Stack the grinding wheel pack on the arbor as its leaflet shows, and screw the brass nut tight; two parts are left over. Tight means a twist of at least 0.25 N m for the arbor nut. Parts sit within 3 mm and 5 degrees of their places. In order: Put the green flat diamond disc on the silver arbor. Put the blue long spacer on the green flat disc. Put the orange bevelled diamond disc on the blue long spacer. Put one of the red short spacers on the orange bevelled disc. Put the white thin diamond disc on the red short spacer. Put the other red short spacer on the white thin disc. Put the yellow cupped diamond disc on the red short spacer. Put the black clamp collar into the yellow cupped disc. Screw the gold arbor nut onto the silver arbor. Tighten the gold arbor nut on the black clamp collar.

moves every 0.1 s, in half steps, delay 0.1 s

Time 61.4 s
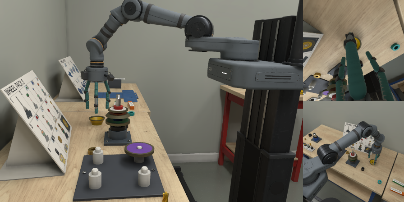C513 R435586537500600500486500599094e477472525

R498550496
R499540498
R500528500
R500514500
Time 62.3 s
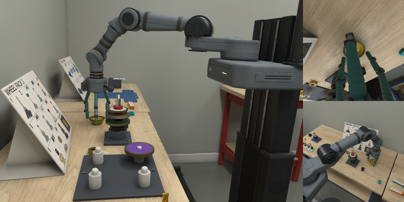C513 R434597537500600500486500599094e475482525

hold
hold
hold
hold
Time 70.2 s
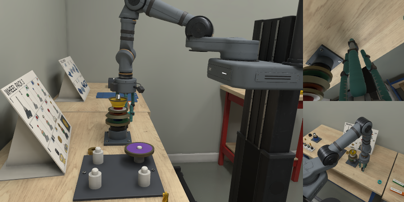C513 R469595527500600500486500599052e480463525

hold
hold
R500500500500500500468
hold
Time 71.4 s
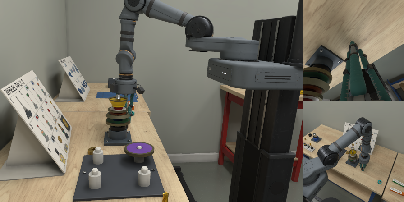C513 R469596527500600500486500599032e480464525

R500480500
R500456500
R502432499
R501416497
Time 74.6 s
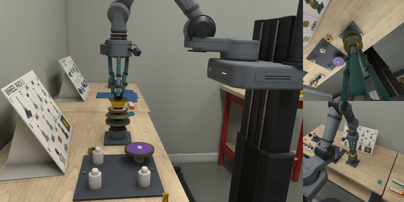C513 R466554491500600500486500599032e500431494

R500518500
R500508500
hold
hold
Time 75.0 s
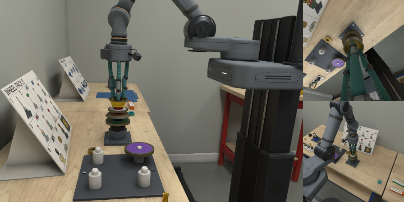C513 R466557491500600500486500599032e498433493

R500502500500500500510
R500502500500500500507
R500500500
R500494500
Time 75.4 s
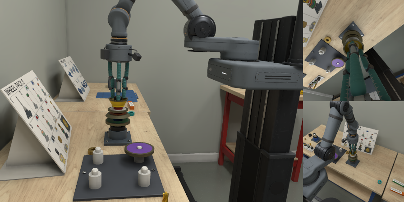C513 R466557491500600500486500599037e497433493

R499480498500496500500
R496464493500490500500
R486452474500480500500
R477452453500470500500
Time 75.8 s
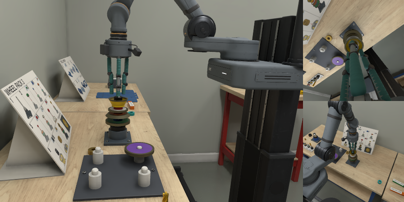C513 R465551490500600500481500598039e500431493

R467470434500464500500
R461490423500462500500
R457498419500464500500
R456500417500464500500
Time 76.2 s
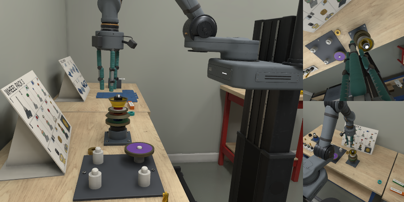C513 R458546475500600500455500589039e501431486

R458500418500464500500
R461508423500464500500
R472538447498464501500
R486570474498464501500
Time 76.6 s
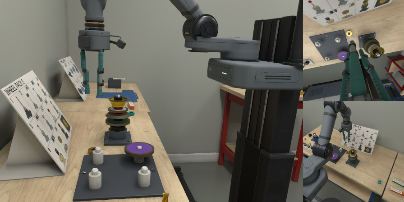C513 R449547458501600501433500574039e494437475

R494588494499464503500
R498590501499464503500
R501590502498464501500
R501588502498464501500
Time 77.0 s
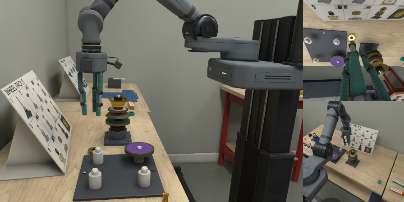C513 R448566456501600501415500553039e486448471

R500580500498470501500
R498568501499478503500
R498550501499488503500
R501536502
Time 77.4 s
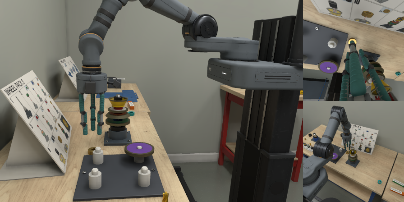C513 R448583456500600500406500535039e480459469

R500518500
R500506500
hold
hold
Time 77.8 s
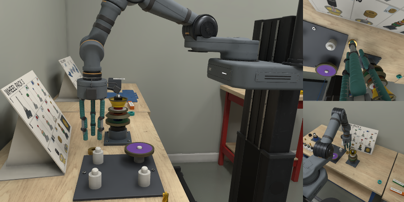C513 R448586456500600500406500534039e478463468

hold
R503524501500500500519
R504546500
R504554498
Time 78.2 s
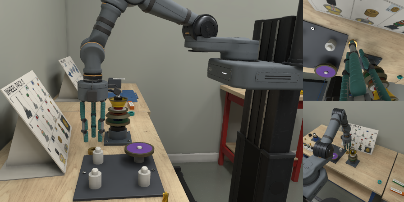C513 R449589456500600500406500534042e478464468

R502548499
R500540500
R500526500
R500514500
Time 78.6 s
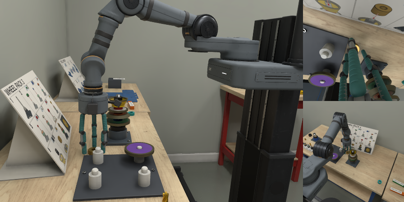C513 R449599456500600500406500534058e475473467

hold
hold
hold
R500500500500500500468
hold
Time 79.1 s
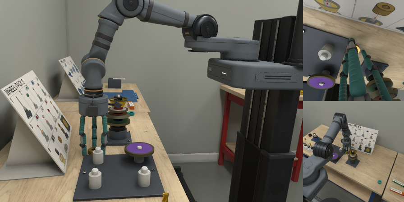C513 R449600456500600500406500534058e475474467

hold
hold
hold
hold
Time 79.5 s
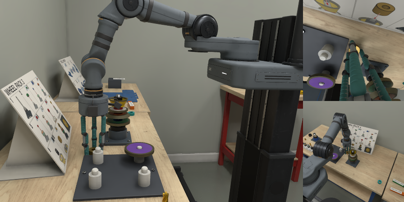C513 R449600456500600500406500534040e475474467

hold
hold
hold
hold
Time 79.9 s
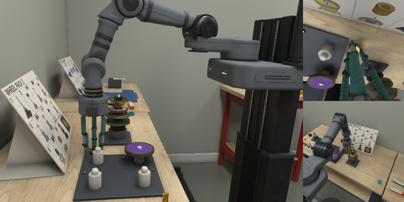C513 R449600456500600500406500534039e475474467

hold
hold
R500482500
R500460500
R501440502500494500500
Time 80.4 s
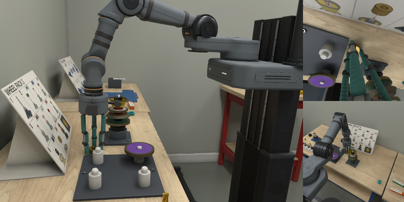C513 R449598456500600500406500534039e475473467

R501426502500488500500
R502416504502478499500
R504410507501468497500
R506408511501462497500
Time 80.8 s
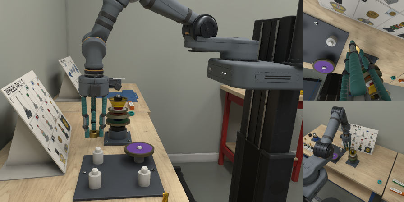C513 R449581456499600500402499522039e480460469

R508408514500460500500
R511412521500462500500
R513414529501462497500
R518418538501462497500
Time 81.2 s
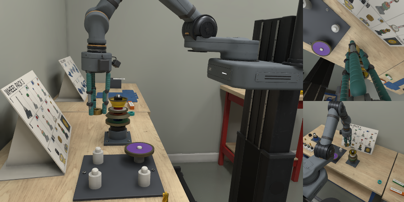C513 R451561460499600500400499493039e488446474

R523424547502462499500
R529438559502462499500
R535452570501462497500
R539472577499462498500
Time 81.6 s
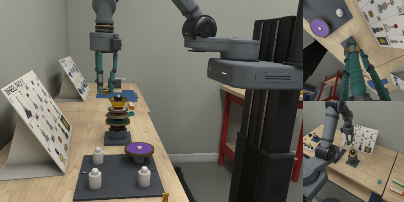C513 R456546472499600500406499465039e498434484

R538490580499462498500
R534508572502462499500
R528518557502464499500
R518526534502476499500
